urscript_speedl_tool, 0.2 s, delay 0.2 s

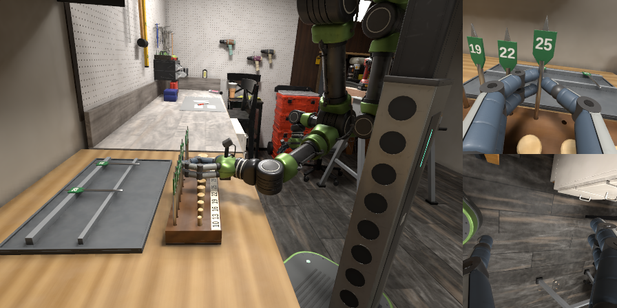R 320 486 1302, -23 93 30, -30 -36 88, 126, tips 0 -75 146, 12 74 147, -12 74 147. L -112 282 671, -98 -3 -19, -19 -1 98, 2, tips 0 10 145, 12 -9 147, -12 -9 146. Base. Camera 1177, 2 34 94, 100 -6 0

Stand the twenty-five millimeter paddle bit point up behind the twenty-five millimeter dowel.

speedl(in_tool([0.000, 0.000, 0.000, 0.00, 0.00, 0.00]), a=5) # right
rq_move(0) # right
set_thumb([0.000, 0.000, 0.000]) # right
set_index([0.000, 0.000, 0.000]) # right
set_middle([0.000, 0.000, 0.000]) # right
speedl(in_tool([-0.038, -0.006, -0.006, 0.00, 0.21, 0.07]), a=5) # left
rq_move(255) # left
set_thumb([0.000, 0.019, 0.007]) # left
set_index([0.000, -0.016, 0.007]) # left
set_middle([0.000, -0.014, 0.006]) # left
set_base([0.000, 0.000, 0.00])
